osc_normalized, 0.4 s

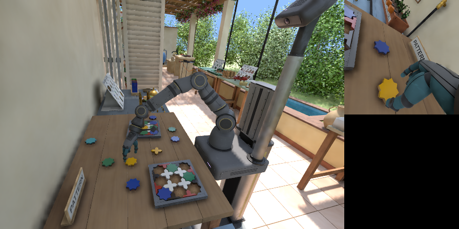R 568 40 48, 0 0 -100, 71 71 0, 39, tips 12 4 104, 13 75 106, 5 37 62. Base. Camera 555 651 561, -25 -87 -43, -97 25 7

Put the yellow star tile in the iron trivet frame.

[0.000, 0.002, -0.146, 0.000, 0.000, 0.000, 0.03, 0.000, 0.000, 0.000, 0.000, 0.000, 0.000, 0.000, 0.000, 0.000, 0.000, 0.000, 0.000]
